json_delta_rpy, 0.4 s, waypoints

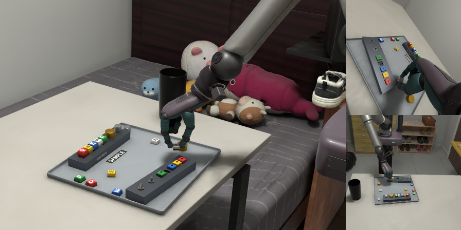R 526 53 65, -1 1 -100, 81 59 0, 6, tips 15 31 124, 16 60 126, 7 44 71, -10 41 63, -21 39 57. Base. Camera -109 1058 675, 49 -77 -41, -83 -56 5

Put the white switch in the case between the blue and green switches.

{"arm": {"position": {"x": -20.9, "y": 59.1, "z": 9.2}, "rotation": {"roll": -0.4, "pitch": 0.1, "yaw": -29.4}, "grip": 0.00, "thumb": {"thumb_x": 0.2, "thumb_y": 4.1, "thumb_z": -0.8}, "index": {"index_x": 0.1, "index_y": -3.8, "index_z": -1.0}, "middle": {"middle_x": -0.1, "middle_y": -0.2, "middle_z": 0.6}, "ring": {"ring_x": -0.1, "ring_y": 0.1, "ring_z": 0.6}, "little": {"little_x": 0.2, "little_y": 0.0, "little_z": -0.1}}}
